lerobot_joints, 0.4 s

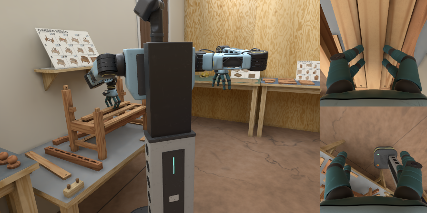R joints 91 130 -80 134 -83 98 4, 218 -470 411, 0 0 -100, -100 0 0, 112, tips 19 -66 131, 19 66 131, -19 66 131, -19 -66 131. L joints 67 21 -67 50 -115 87 71, 605 203 243, 0 0 -100, 70 71 0, 38, tips 19 27 130, 19 -28 131, -19 -27 130, -19 27 131. Torso joints 714. Base. Camera -915 273 648, 92 -27 -27, -29 -96 -3
{"right_j1.pos": 90.7, "right_j2.pos": 130.4, "right_j3.pos": -79.8, "right_j4.pos": 134.2, "right_j5.pos": -82.9, "right_j6.pos": 97.9, "right_j7.pos": 4.3, "right_grip.pos": 100, "right_thumb_x.pos": 18.6, "right_thumb_y.pos": -65.9, "right_thumb_z.pos": 131.1, "right_index_x.pos": 18.6, "right_index_y.pos": 65.7, "right_index_z.pos": 131.2, "right_middle_x.pos": -18.6, "right_middle_y.pos": 65.8, "right_middle_z.pos": 131.2, "right_ring_x.pos": -18.6, "right_ring_y.pos": -65.8, "right_ring_z.pos": 131.2, "left_j1.pos": 67.3, "left_j2.pos": 21.1, "left_j3.pos": -66.7, "left_j4.pos": 50.1, "left_j5.pos": -115.3, "left_j6.pos": 87.1, "left_j7.pos": 70.5, "left_grip.pos": 34, "left_thumb_x.pos": 18.9, "left_thumb_y.pos": 26.7, "left_thumb_z.pos": 130.0, "left_index_x.pos": 18.6, "left_index_y.pos": -27.7, "left_index_z.pos": 130.7, "left_middle_x.pos": -18.6, "left_middle_y.pos": -27.4, "left_middle_z.pos": 130.4, "left_ring_x.pos": -18.6, "left_ring_y.pos": 27.1, "left_ring_z.pos": 130.5, "t1.pos": 714.5, "forward.pos": 0.0, "left.pos": 0.0, "turn_left.pos": 0.0}

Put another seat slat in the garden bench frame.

{"right_j1.pos": 90.7, "right_j2.pos": 130.4, "right_j3.pos": -79.8, "right_j4.pos": 134.3, "right_j5.pos": -82.9, "right_j6.pos": 97.9, "right_j7.pos": 4.3, "right_grip.pos": 100, "right_thumb_x.pos": 18.6, "right_thumb_y.pos": -65.8, "right_thumb_z.pos": 131.2, "right_index_x.pos": 18.6, "right_index_y.pos": 65.7, "right_index_z.pos": 131.2, "right_middle_x.pos": -18.6, "right_middle_y.pos": 65.7, "right_middle_z.pos": 131.2, "right_ring_x.pos": -18.6, "right_ring_y.pos": -65.7, "right_ring_z.pos": 131.2, "left_j1.pos": 66.7, "left_j2.pos": 20.5, "left_j3.pos": -67.1, "left_j4.pos": 48.8, "left_j5.pos": -115.5, "left_j6.pos": 85.9, "left_j7.pos": 70.0, "left_grip.pos": 21, "left_thumb_x.pos": 18.9, "left_thumb_y.pos": 3.4, "left_thumb_z.pos": 121.5, "left_index_x.pos": 18.6, "left_index_y.pos": 10.3, "left_index_z.pos": 112.7, "left_middle_x.pos": -18.6, "left_middle_y.pos": 9.6, "left_middle_z.pos": 113.8, "left_ring_x.pos": -18.6, "left_ring_y.pos": -9.4, "left_ring_z.pos": 114.0, "t1.pos": 714.5, "forward.pos": 0.2, "left.pos": -0.1, "turn_left.pos": 0.0}
